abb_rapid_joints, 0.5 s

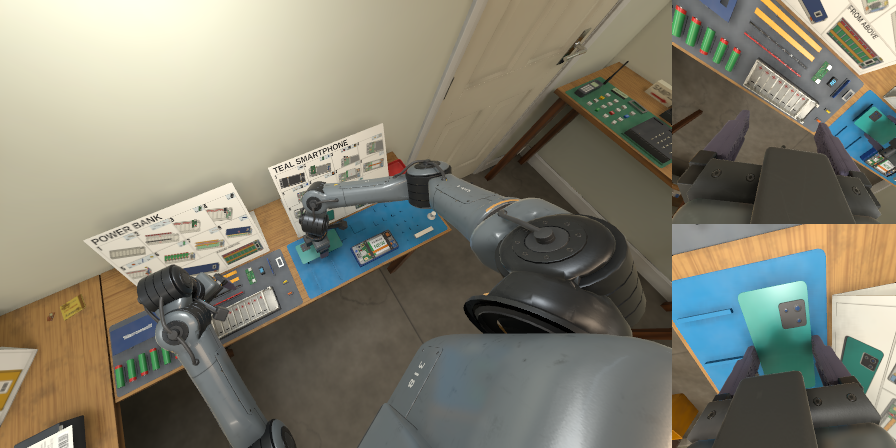R joints 37 37 -65 79 -68 -36 50, 431 -242 39, 1 0 -100, 91 -42 1, 75. L joints 17 -7 -16 94 -6 -112 23, 496 87 222, 0 0 -100, 0 -100 0, 94. Torso joints 594. Base. Head -52 66. Camera 197 -46 902, 25 -32 -91, -79 -62 0
T_ROB_R: MoveAbsJ [37.0,37.3,-64.6,78.9,-67.8,-36.3,49.7], vmax, fine, tool0;
T_ROB_R: g_MoveTo 75.2;
T_ROB_L: MoveAbsJ [16.9,-7.4,-15.9,93.8,-5.8,-112.2,22.8], vmax, fine, tool0;
T_ROB_L: g_MoveTo 94.0;
Set_torso [593.9];
Set_base [0.0,0.0,0.0];
Set_head [-51.9,66.0];

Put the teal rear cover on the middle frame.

T_ROB_R: MoveAbsJ [28.6,56.1,-61.5,94.0,-64.0,-31.0,47.1], vmax, fine, tool0;
T_ROB_R: g_MoveTo 66.4;
Set_base [0.0,-0.1,0.0];
